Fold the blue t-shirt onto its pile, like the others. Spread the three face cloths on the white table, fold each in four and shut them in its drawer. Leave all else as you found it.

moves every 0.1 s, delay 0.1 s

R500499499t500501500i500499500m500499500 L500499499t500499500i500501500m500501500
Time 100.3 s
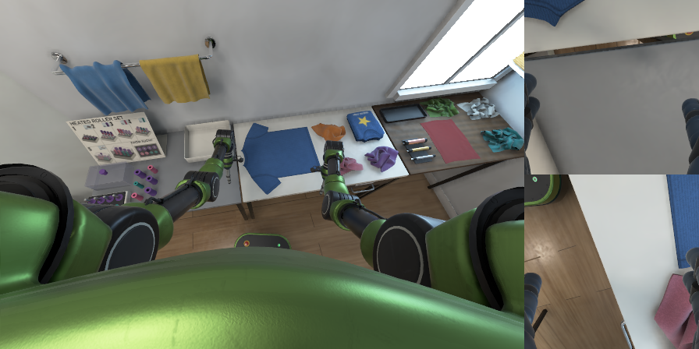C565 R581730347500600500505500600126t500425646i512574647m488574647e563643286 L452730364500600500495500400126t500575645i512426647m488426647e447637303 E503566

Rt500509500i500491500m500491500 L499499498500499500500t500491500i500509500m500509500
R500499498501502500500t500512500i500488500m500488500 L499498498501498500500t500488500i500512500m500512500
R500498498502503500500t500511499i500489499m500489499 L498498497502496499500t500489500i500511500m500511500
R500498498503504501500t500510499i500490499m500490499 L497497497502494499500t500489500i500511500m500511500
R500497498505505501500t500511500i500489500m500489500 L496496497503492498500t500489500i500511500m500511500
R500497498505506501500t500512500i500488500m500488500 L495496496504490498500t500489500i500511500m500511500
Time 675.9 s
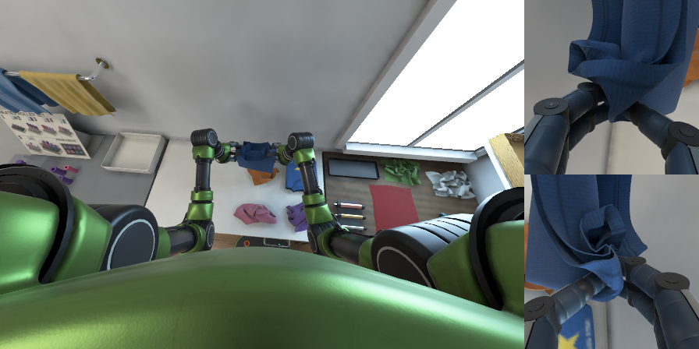C565 R512683368461568562503433575000t500490644i512503647m488503646e550650263 L469683369545568558497567425000t500511645i512497646m488496646e443651265 E503566

B501490500
B501489500
B501489500
B501490500
B501490500
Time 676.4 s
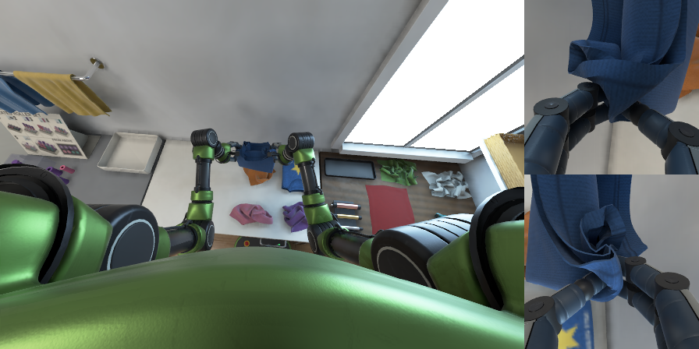C565 R512683368461568562503433575000t500490644i512503647m488503646e550650263 L469683369545568558497567425000t500511645i512497646m488496646e443651265 E503566

B501490500
B501490500
B501491500
B501491500
B501492500
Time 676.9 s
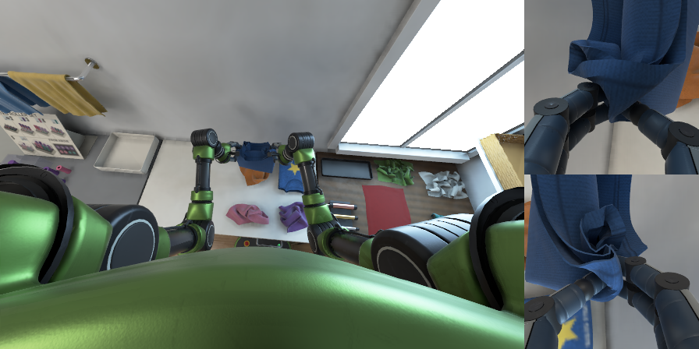C565 R512683368461568562503433575000t500490644i512503647m488503646e550650263 L469683369545568558497567425000t500511645i512498646m488496646e443651265 E503566

B501493500
B501493500
B501494500
B500495500
B500496500
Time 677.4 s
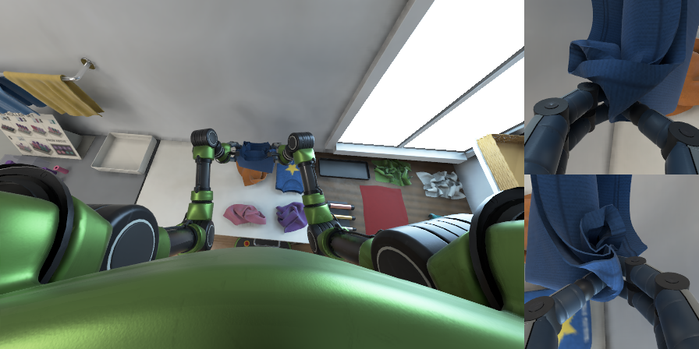C565 R512683368461568562503433575000t500490644i512503647m488503646e550650263 L469683369545568558496567425000t500511645i512498646m488496646e443651265 E503566

B501496500
hold
B500498500
hold
hold
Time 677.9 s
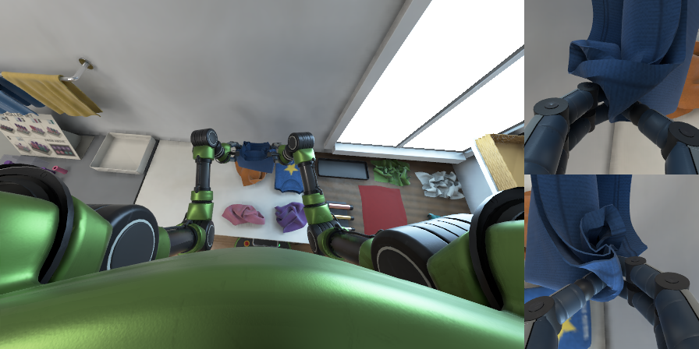C565 R512683368461568562503434575000t500490644i512503647m488503646e550650263 L469683369545568558497566425000t500511645i512498646m488496646e443651265 E503566

hold
hold
hold
hold
hold
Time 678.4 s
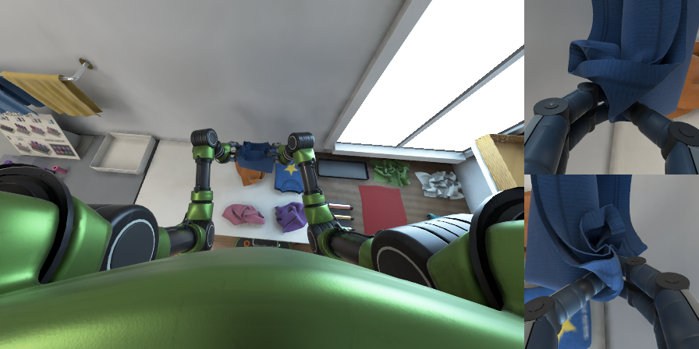C565 R512683368461568562503433575000t500490644i512503647m488503646e551650263 L469683369545568558497567425000t500511645i512498646m488496646e444651265 E503566

hold
hold
hold
hold
hold
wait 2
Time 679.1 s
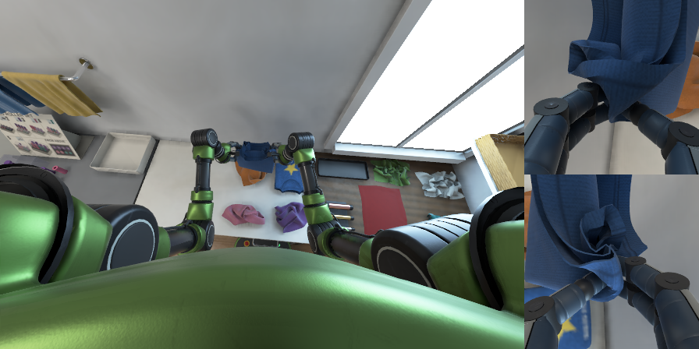C565 R512683368461568562503433575000t500490644i512503647m488503646e551650263 L469683369545568558497567425000t500511645i512498646m488496646e444651265 E503566

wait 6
R504499500 L504499500
R508499501 L508499501
R514499503 L514499503
R518499504 L518500505
R524499507 L524500507
R528499509 L528499509
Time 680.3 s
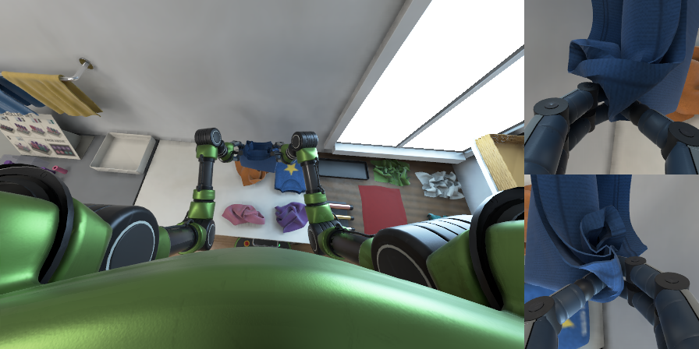C565 R516683369461568562503433575000t500490644i512503647m488503646e551650264 L473683370545568558497566425000t500511645i512498646m488496646e444651266 E503566

R531499511 L531499511
R533500511 L532500512
R533500512 L533500513
R532499513 L532501512
R531499514 L531501513501500500500
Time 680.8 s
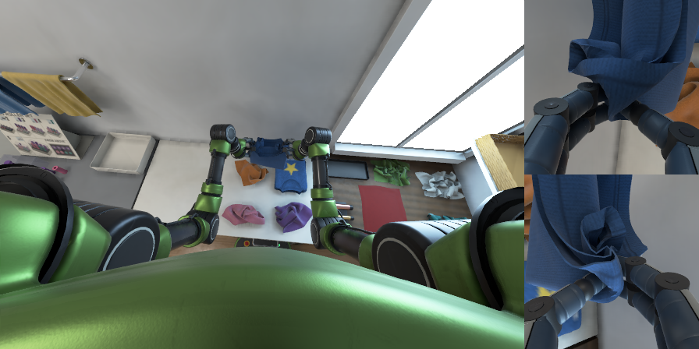C565 R529683374461568562503433575000t500490644i512503647m488503646e553650267 L487684376545568558496566425000t500511645i512498646m488496646e447650273 E503566

R530499514 L530502514
R530499515 L529502515
R529499516 L528502515500499500500
R528501517 L527504515
R527503517 L527506516499500500500
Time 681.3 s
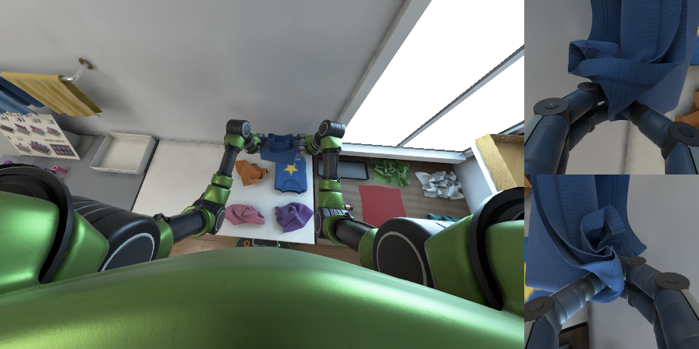C565 R543683381461568562503433575000t500490644i512503647m488503646e557648275 L501685383545567559497567426000t500511645i512498646m488496646e452647281 E503566

R526506517499500500500 L526509517
R526508519 L525512518
R525511520 L524514518499500500500
R524513520499500499500 L524516519
R523514520499500499500 L522517518499500500500
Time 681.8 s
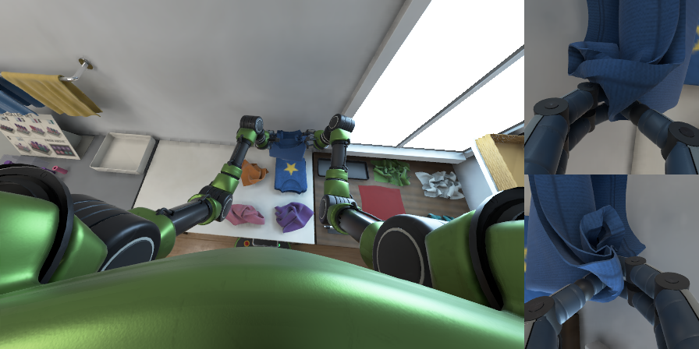C565 R555687390460568561504434575000t500490644i512503647m488503646e561644284 L513690391545568558497566425000t500511645i512498646m488496646e458642291 E503566

R521514519 L520517518499500500500
R518513517499500500500 L516515515
R514511514 L513512513
R510507510 L509510509
R507505506 L506506506499500500500
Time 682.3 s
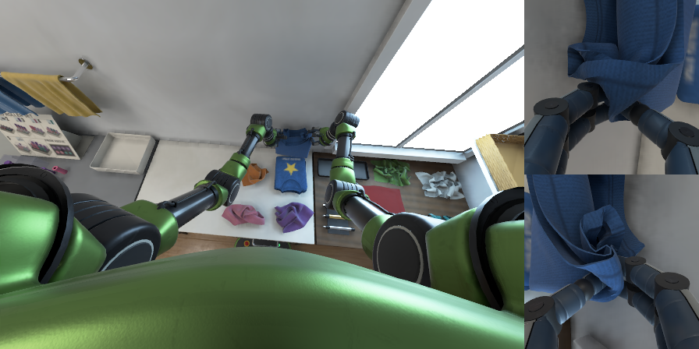C565 R564694399460569560503436576000t500490644i512503647m488503646e566638294 L522698399544569557497565424000t500511645i512498646m488496646e464635301 E503566

R503502503 L502503502
L500500500
hold
hold
hold
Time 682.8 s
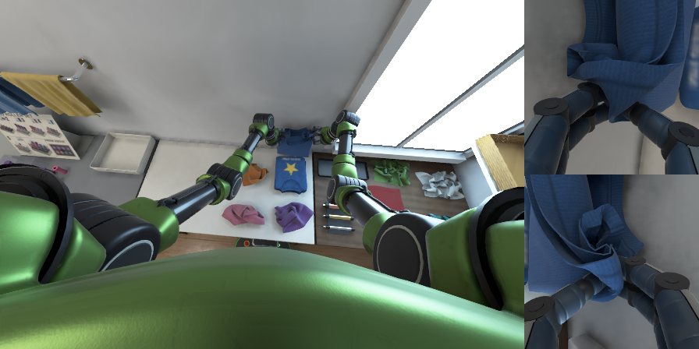C565 R566695401460569560503436576000t500490644i512503647m488503646e567636297 L524700401544570556497564423000t500511645i512498646m488496646e466632305 E503566

hold
hold
L498499499
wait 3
R498500499 L498501499
R498503499 L497504499
R497506499 L497507499
R497508498 L496509498
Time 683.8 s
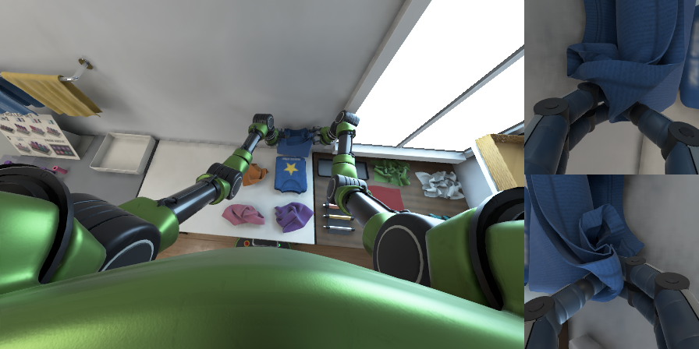C565 R566696401460569560503436576000t500490644i512503647m488503646e567636297 L523701402544570556497564423000t500511645i512498646m488496646e466632305 E503566

R497510498 L496511498
R497512498 L496513498
R497512498 L496513498
R497511497 L496512498
R497510492 L497510495
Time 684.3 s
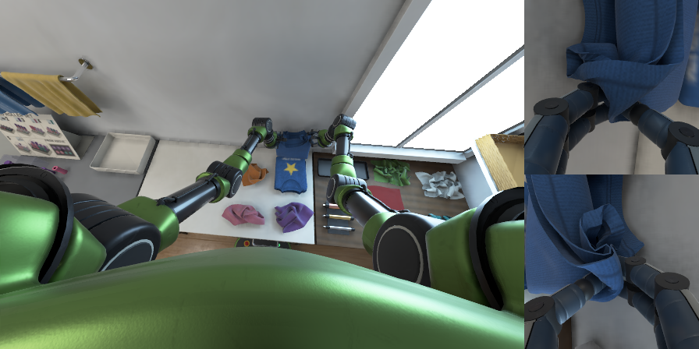C565 R565702401460569560503436576000t500490644i512503647m488503646e566635298 L522707401544570556497564423000t500511645i512498646m488496646e466631307 E503566

R497508488 L498508492
R498506484 L498506488501501500500
R499504482501499500500 L498503486
R499504479501499501500 L498503483501501499500
R499503479 L499502481
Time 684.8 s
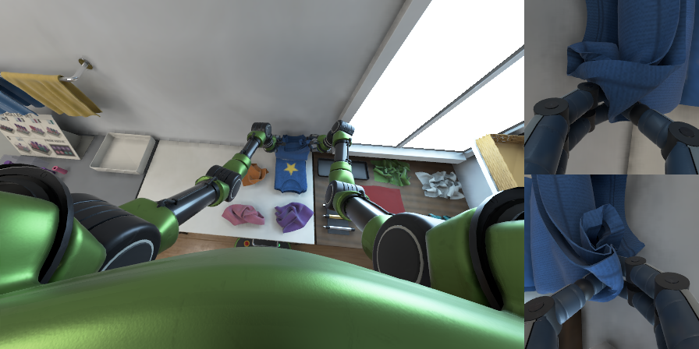C565 R564705395460569560503435576000t500490644i512503647m488503646e565638293 L522710398545569556496565424000t500511645i512498646m488496646e465633304 E503566

R499503479501499501500 L498504480501500499500
R499505479502499500500 L499504481502501499500
R499506479502499500500 L499506482502501499500
R499508479 L499506482502501499500
R500509480502500501500 L499508482
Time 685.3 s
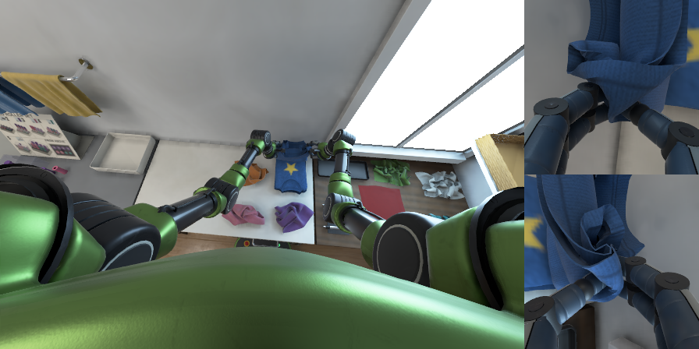C565 R564708386459567561503434575000t500490644i512503647m488503646e564643284 L522713390547567557497566425000t500511645i512498646m488496646e462639295 E503566

R500510481 L499508483502500499500
R500509483502499501500 L499508485
R499508486 L499508487
R499506488 L499505490501501500500
R499504492 L499504492501501500500
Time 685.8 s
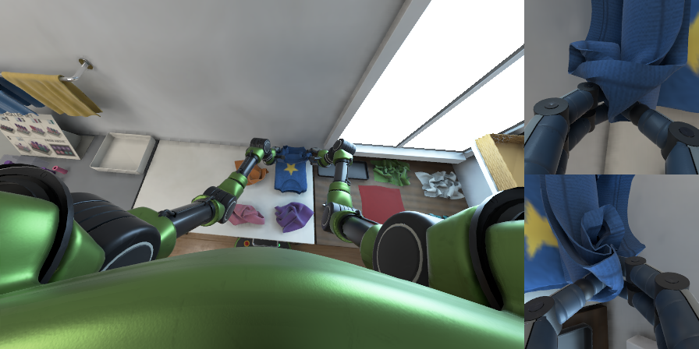C565 R564713379457565562503432573000t500490644i512503647m488503646e563646277 L522717383547566559497568426000t500511645i512498646m488496646e460643289 E503566

R500502495
hold
hold
L499500499
R499499499
hold
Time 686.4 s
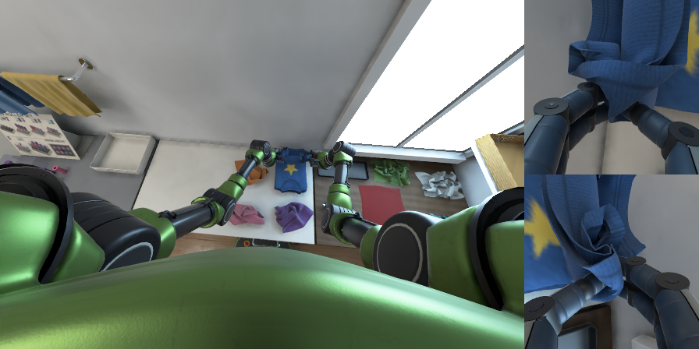C565 R564714377457565562503432573000t500490644i512503647m488503646e563647275 L522718382548565559497568427000t500511645i512498646m488496646e460643287 E503566

R499501497501500500500 L499500497
R499503494 L499503494501500499500
R499507489502499500500 L499506490
R500510486 L499509486502501499500
R500512483502499501500 L499511484502501499500
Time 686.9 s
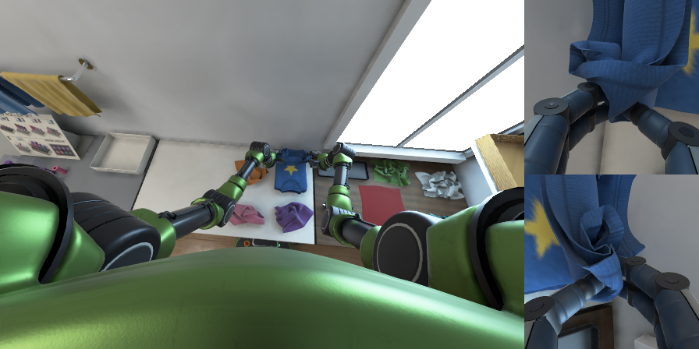C565 R564715376457565563503431573000t500490644i512503647m488503646e562648273 L522719380548565559497569427000t500511645i512498646m488496646e459644286 E503566

R499514482502499501500 L499512483502501499500
R499515482503499501500 L498513483502501499500
R499515482 L498512483503501499500
R499515481502499501500 L498513482502501498500
R499515481502499501500 L499513483502501498500
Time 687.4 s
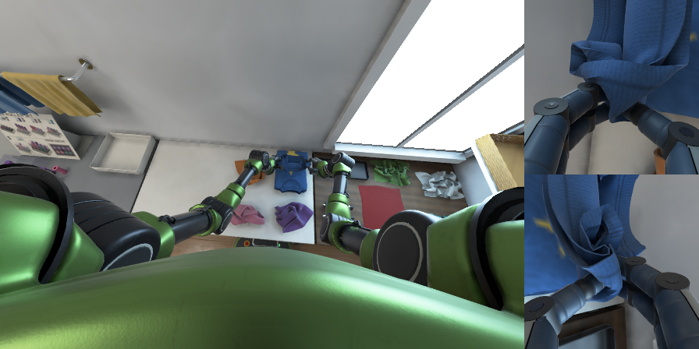C565 R564722369455562564503429570000t500490644i512503647m488503646e561649267 L521725374550562560497571430000t500511645i512498646m488496646e457647280 E503566

R499516481502499501500 L499514483502502498500
R500515482502499501500 L499513483502502499500
R500515483502498501500 L499512483502502499500
R500513484502498501500 L499512484502501499500
R499510487 L499510488502501499500
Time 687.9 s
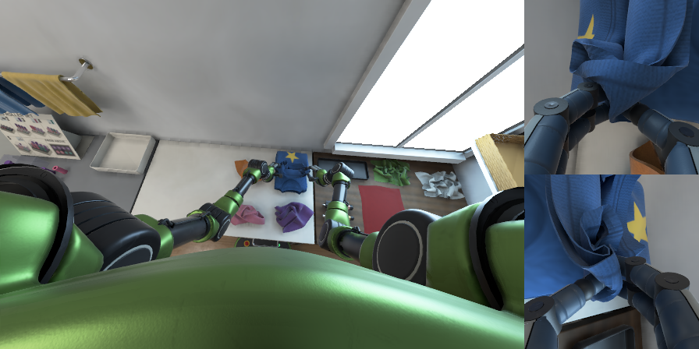C565 R564729361452559565503427568000t500490644i512503647m488503646e560650262 L521731366553559561497573432000t500511645i512498646m488496646e455648275 E503566

R499507491501500500500 L499506492
R500504495501500500500 L498503495
hold
hold
R499499499
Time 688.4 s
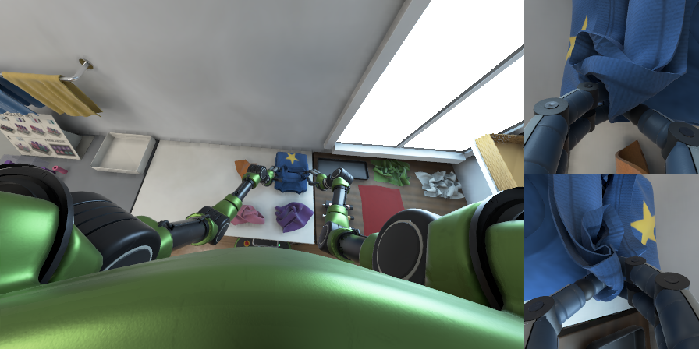C565 R564732357451557566503426567000t500490644i512503647m488503646e560651261 L521734363554558562497574433000t500511645i512498646m488496646e455649273 E503566

hold
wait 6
R500500498501500500500 L500500498501500500500
R500501496503500499500 L499501497503499500500
R500503494505501499500 L499503494505499500500
R500503492507502498500 L499503493507498501500
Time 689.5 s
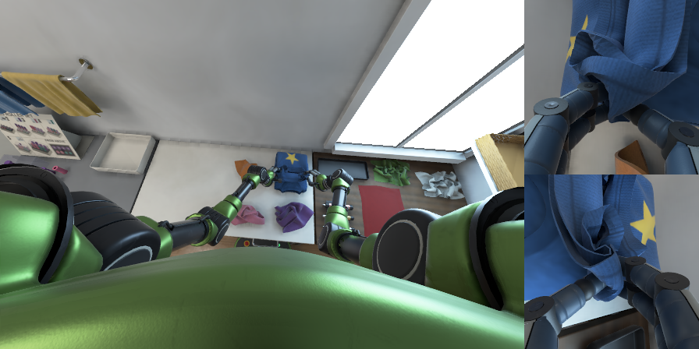C565 R564733357452556567503424565000t500490644i512503647m488503646e559651260 L521734363553556563497576435000t500511645i512498646m488496646e454649272 E503566

R500504491508502498500 L499504492508498501500
R499506490509502498500 L498504491509498501500
R500506491509502498500 L498505491509498501500
R500507490509503498500 L498505491509498501500
R500506490509503498500 L497506491509498501500
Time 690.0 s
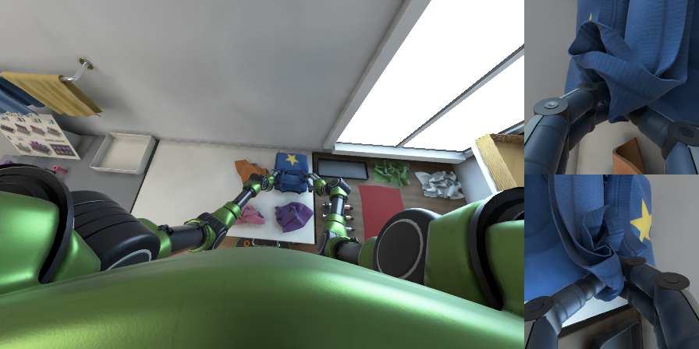C565 R564735354455548575502417555000t500490644i512503647m488503646e557652254 L521736360550549571498583445000t500511645i512498646m488496646e453650268 E503566

R500507489509503498500 L498505490509497501500
R500507489508503498500 L498505490509497501500
R500507489508503498500 L498505490508497501500
R500506491506502498500 L498505492507498501500
R501504493505502498500 L499503494505499501500
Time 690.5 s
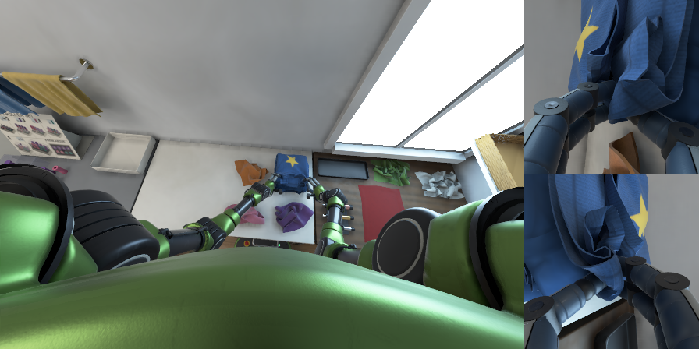C565 R564739349460539583502410544000t500490644i512503647m488503646e554652248 L520739356547539579498590456000t500511645i512498646m488496646e452651264 E503566

L499501496
hold
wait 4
Rt500522488 Lt500476487
Rt500516492i500487492m500489493 Lt500483491i500512493m500512493
Rt500501498i500503497m500504498 Lt500498497i500496498m500497498
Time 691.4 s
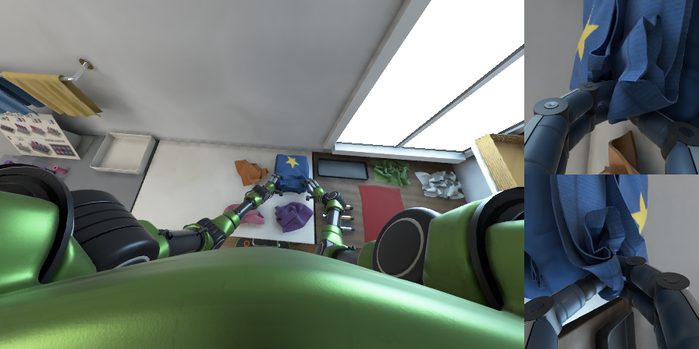C565 R565740348461537585502409541000t500490644i512503647m488503646e553652247 L520739355546537581498591459000t500511645i512497646m488496646e452651263 E503566

Rt500490501i500515499m500515500 Lt500509500i500484500m500485500
Rt500487502i500517500m500517500 Lt500512501i500482500m500484500
R499499499t500487502i500516501m500514501 Lt500514503i500483501m500485501
Rt500494501i500507501m500507501 Lt500513502i500492500m500493500
Rm500502501 Lt500511502i500498501m500498501
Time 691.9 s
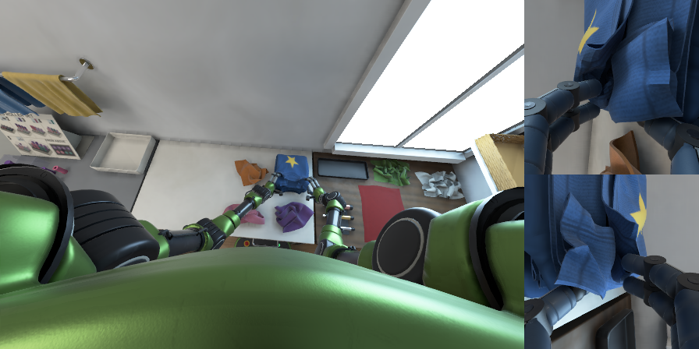C565 R565739349462537585502409541022t500480645i512520646m488519646e553652247 L520739356546537581498591459020t500517644i512480646m488480646e452651263 E503566

Ri500499500 Lt500509501i500501500m500501500
Rt500499501 Lt500508501
Li500501500
Lt500504500
Rt500501500 Lt500496499i500502499m500503499
Lt500492498i500505499m500506499
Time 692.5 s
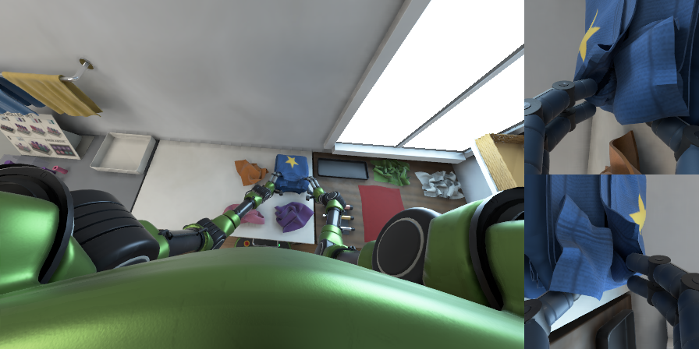C565 R565740348462537585502409541027t500477646i512521646m488521647e553652247 L520739356546538580498591459029t500524646i512479646m488479647e452651263 E503566

Lt500490497i500506498m500507498
Li500505499
R500499499 L499499499t500498500i500502500m500502500
R502499497 L497499498t500502502i500500501m500500501
R505499495 L494499496i500499501m500499501
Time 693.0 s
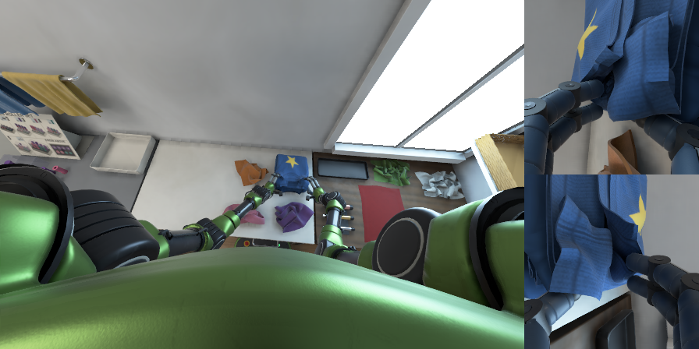C565 R565739348462537585502409541026t500478646i512521646m488521647e553652247 L520740355546537581498591459012t500514643i512485645m488485645e452651263 E503566

R508499493 L490498493
R511498491 L488497491
R512497489 L487497489t500501500
R512496488 L486496488
R511495488499500500500 L487496488t500504501i500497501m500496501
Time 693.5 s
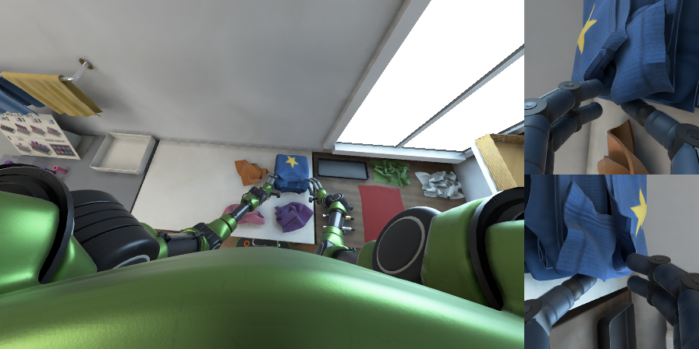C565 R569739345461537585502409541026t500478646i512521646m488521647e553652246 L516739352546537581498591459015t500517645i512484646m488485646e448652259 E503566

R510494488 L488495488499499500500t500505501i500495501m500494501
R510493488497500500500 L489493488497500500500
R509492488496500500500 L490491488496500500500
R509490488495500500500 L490490488496500500500i500499500
R507489488496500500500 L491489488496500500500
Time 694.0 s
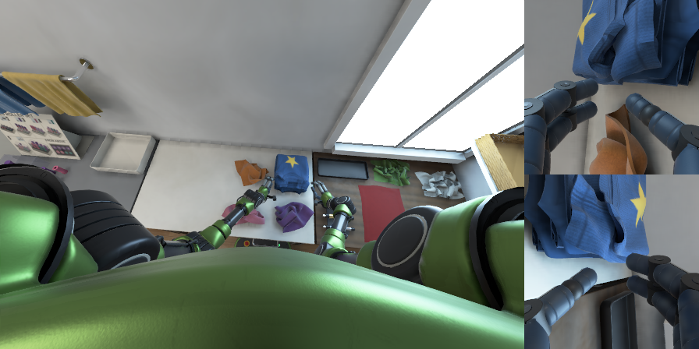C565 R574736340461540583502410544026t500478646i512521646m488521647e551652244 L511736347546540579498590456025t500522646i512479647m488479647e442652252 E503566

R506489489496500500500 L492489488496500500500
R505489489496500500500 L494489489497500500500
R504491492 L496491491497500500500
R502493494498500501500 L497493494
hold
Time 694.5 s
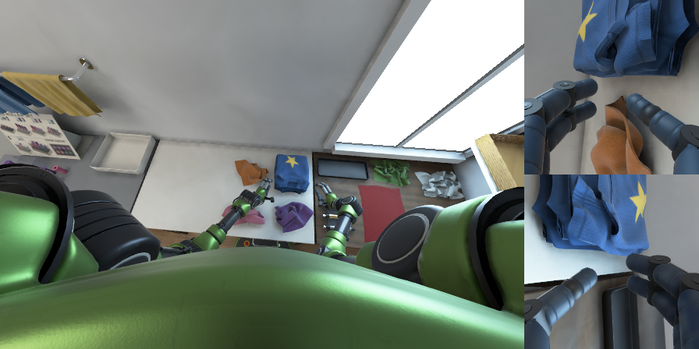C565 R577732336461545581502413549026t500478646i512521646m488521647e549652242 L508732342546545577498587451026t500522646i512479647m488479647e438652246 E503566

hold
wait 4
L500500499
hold
hold
R497499500500500499500t500498500i500502500m500502500 L503499500500499500500t500502500i500498500m500498500
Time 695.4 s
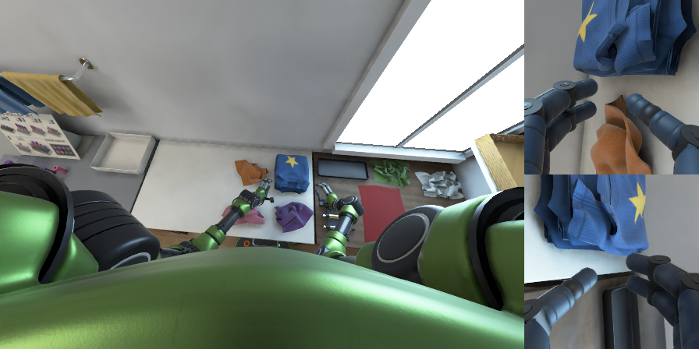C565 R577731335461545580503414550026t500478646i512521646m488521647e548652241 L507731342546545577498587450026t500522646i512479647m488479647e438651245 E503566

R494499502499501499500t500496500i500504500m500504500 L506498501499499500500t500505500i500496500m500496500
R490499503499502499500 L510498503498498501500t500504500i500496500m500496500
R487499505498503498500 L513498505498498502500
R485500507498503498500 L516498506498497502500
R483500510497503498500 L518497508497496502500
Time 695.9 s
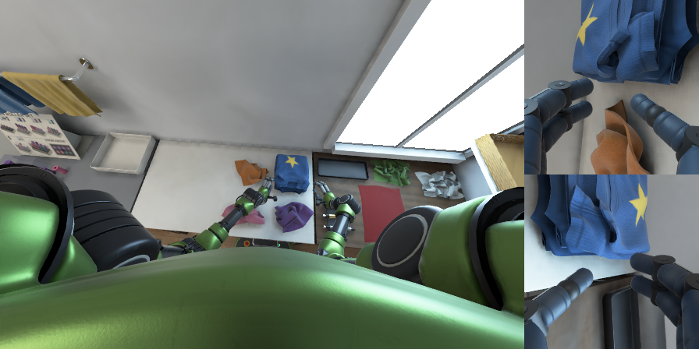C565 R573731337464548580502415552034t500474646i512525647m488525647e547651239 L511731343543548577498586448034t500526646i512475647m488475647e439652248 E503566

R483501511497504498500 L518498509497496503500
R484501512497504498500 L517498511497496503500
R486501512497504498500 L515499511497496503500
R487501512497504498500 L513498512497496502500
R488502513 L511500513
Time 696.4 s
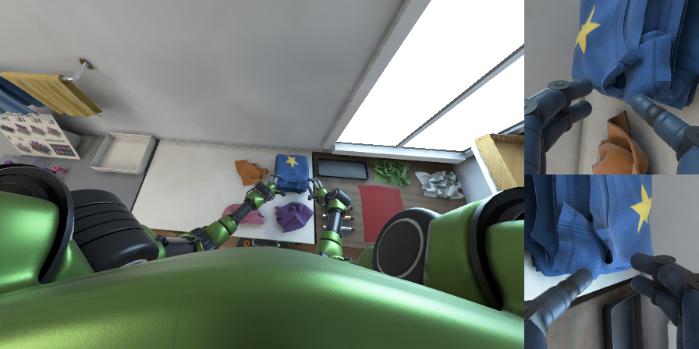C565 R566732342471553580503417556034t500474646i512525647m488525647e548651238 L519731348536553577498583444034t500526646i512475647m488475647e446652255 E503566

R490503514499501499500 L509502514498499501500
R492504516 L507504514
R494504516 L506504515
R496504516 L504503516
R498502516 L503502516
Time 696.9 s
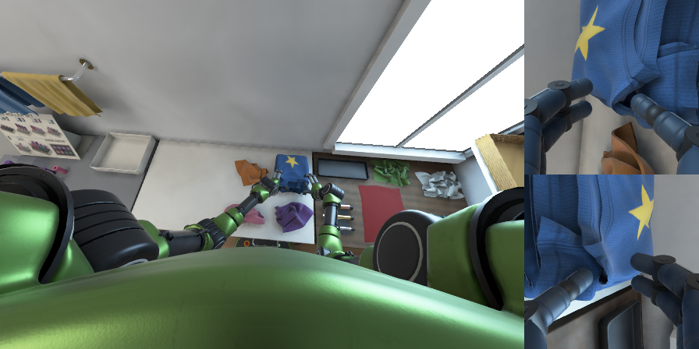C565 R563734349472554579503418557034t500474646i512525647m488525647e551652241 L523732355534555576497582442034t500526646i512475647m488475647e452651263 E503566

R498501514 L502500515
R498501512 L501500512
R499500509 L500500509
R500500507 L500500506
R500499504 L500499504
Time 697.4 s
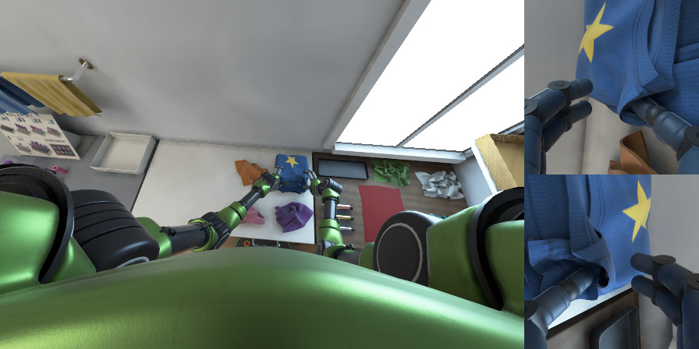C565 R562735355472554579503418557034t500474646i512525647m488525647e553652247 L524733361534555576497582442034t500526646i512475647m488475647e456650268 E503566

hold
hold
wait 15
Rt500506500i500495500m500494500 L499500499t500495500i500505500m500505500
R498500500 L500501500
R497500500t500506500i500495500m500494500 Lt500495500i500505500m500505500
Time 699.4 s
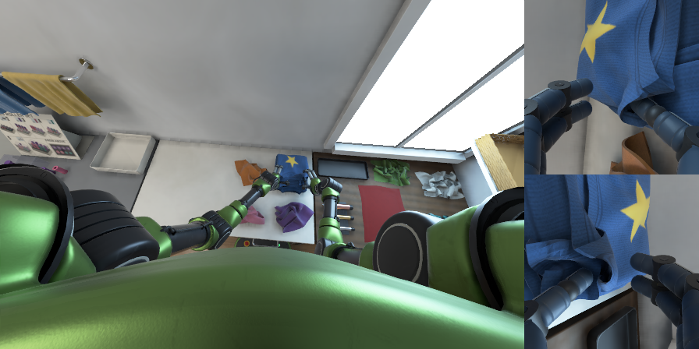C565 R562735356472554579503418557032t500475646i512524647m488524647e554652248 L524733362534555576497582442032t500525646i512476647m488476647e456649269 E503566

R496500501t500506500i500495500m500494500 L500501501t500495500i500505500m500505500
R497499501t500506500i500495500m500494500 L500501500t500495500i500505500m500505500
R497499501t500506500i500495500m500494500 L500501500t500495500i500505500m500505500
Rt500506499i500495500m500494499 Lt500495500i500506500m500506500
Rt500506499i500495500m500494499 Lt500495500i500506500m500506500
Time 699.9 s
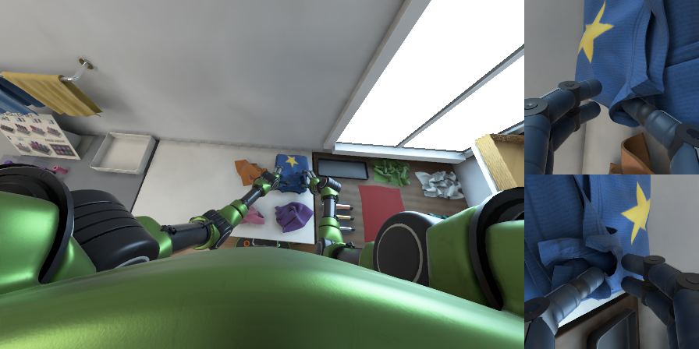C565 R561735357472555579503418557014t500485646i512517647m488515647e554652249 L524733362534555576497582442016t500517646i512484647m488483647e457649270 E503566

Rt500506500i500495500m500494500 Lt500495500i500506500m500506500
Rt500505500i500495500m500495500 Lt500495500i500506500m500506500
Rt500505500i500495500m500495500 Lt500495500i500506500m500506500
Rt500506500i500494500m500494500 Lt500495500i500506500m500506500
Rt500507499i500494499m500493499 Lt500495500i500506500m500506500
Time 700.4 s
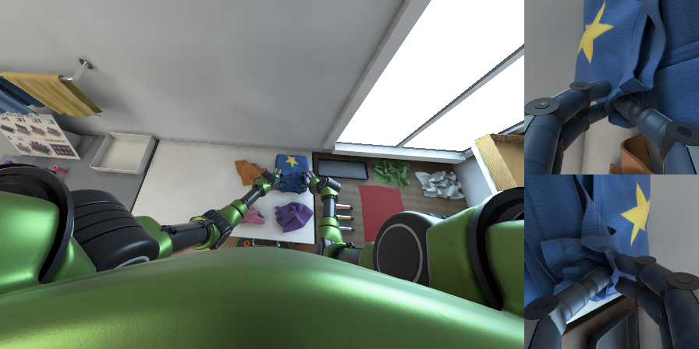C565 R561735357472554579503418557001t500491646i512510647m488509647e554652249 L524734362534555576497582442001t500510646i512492647m488492647e457649270 E503566

Rt500502499i500493500m500492499 Lt500494499i500506499m500506499
Ri500492499m500496498 Lt500493499i500506499m500506499
Ri500492499m500496498 Lt500488494i500510495m500510495
Rt500515494i500491495m500489495 Lt500479488i500518491m500517491
Rt500524488i500485491m500482491 Lt500472483i500524487m500523487
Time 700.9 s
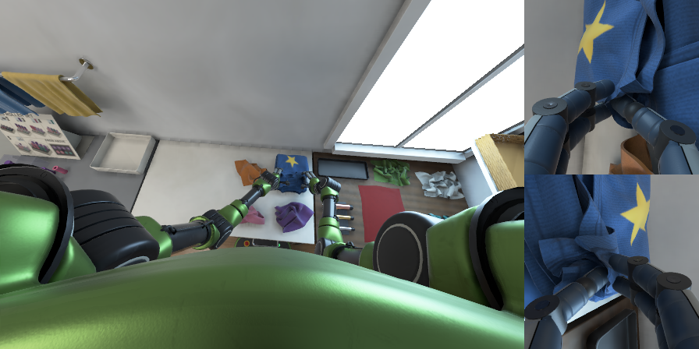C565 R561735357472554579503418557000t500490647i512505648m488507648e554652249 L524734362534555576497582442000t500507646i512495648m488496648e457649270 E503566

Rt500531482i500480487m500476487
Ri500479488
Ri500480489
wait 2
R499499498 L499499498
R500499496 L499499496
R500499494 L499500493
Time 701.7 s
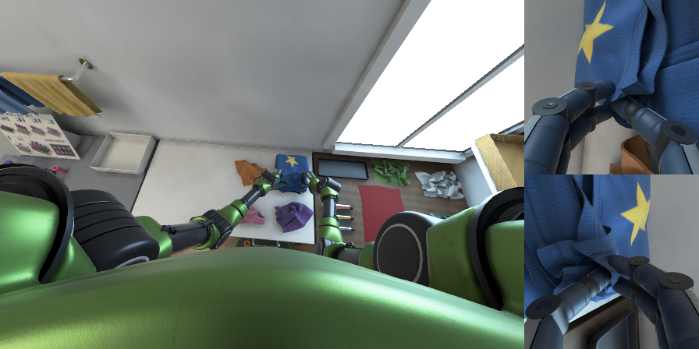C565 R561735357472554579503418557000t500492646i512505647m488507648e554652249 L524733362534555576497582442000t500507646i512495648m488496647e457649270 E503566

R500499492 L498500491
R500499491 L497500489
R500499490 L497499488
R500499490 L498499488
R500499489t500528483 L498500488
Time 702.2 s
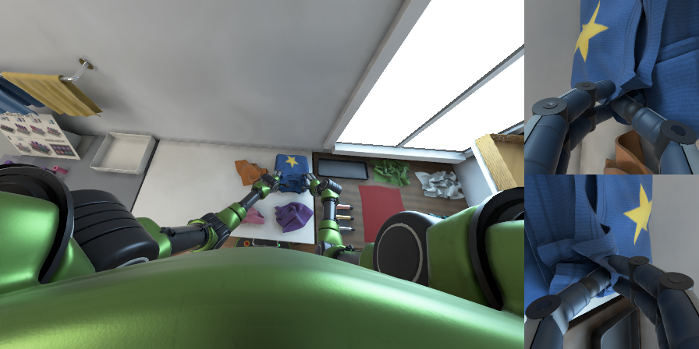C565 R561735354472554579503418557000t500492646i512505647m488507648e553652246 L523734359534555576498582442000t500507646i512495648m488496647e455650267 E503566

R501499489501500500500 L498500488501500500500
R501500489 L498500488502500500500
R501500490503500500500 L498502488503500500500
R500501490503500500500 L498502488503500499500
R500503490504500499500 L498503488504500499500
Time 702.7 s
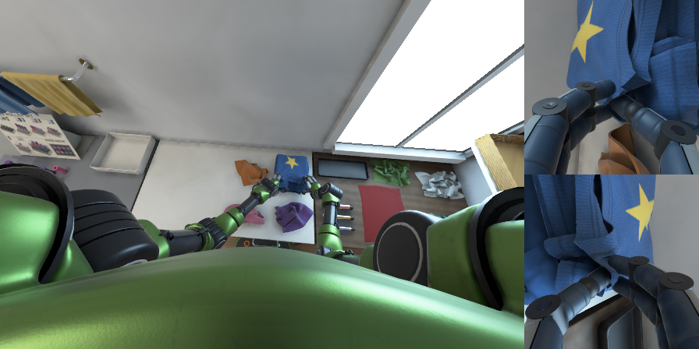C565 R562735349472553580503417556000t500492646i512505647m488507648e552652242 L523734354534554577497583444000t500507646i512495648m488496647e452651263 E503566

R501504490504500499500 L498504488504500500500
R501504490504500500500 L498505489504500500500
R501504491503500500500 L499504490503500500500
R500503493502500500500 L498503492502500500500
R500502495 L498502494502500500500
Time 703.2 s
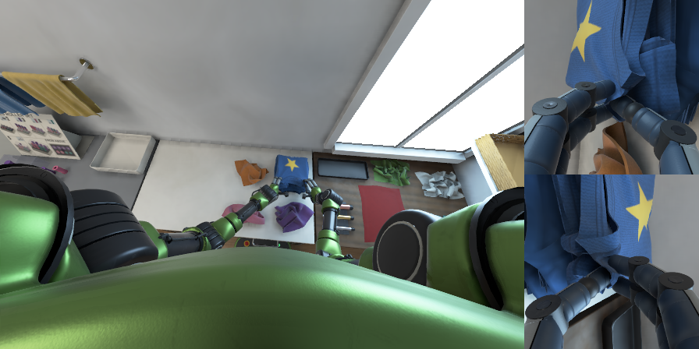C565 R562737346472549583502414551000t500492646i512505647m488507648e550651239 L522736349534549580498586449000t500507646i512495648m488496647e450651260 E503566

R500501497501500500500
hold
hold
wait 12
L499500497
R500500498 L499501496
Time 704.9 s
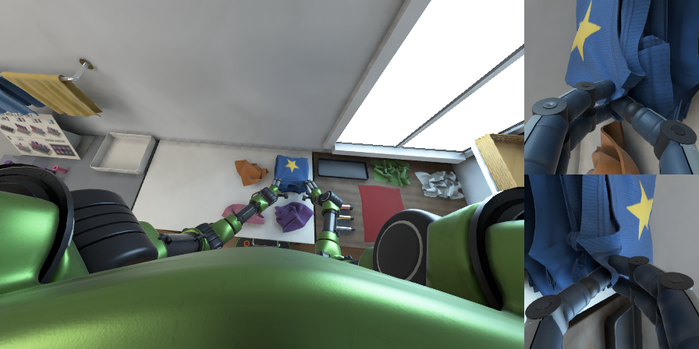C565 R562737344472548583502413550000t500492646i512505647m488507648e550651238 L522736348534548581498587450000t500507646i512495648m488496647e450651259 E503566

R501501498 L499502494
R501502497 L498502493
R501502497 L498502492
R501502497 L498502493
L498502494
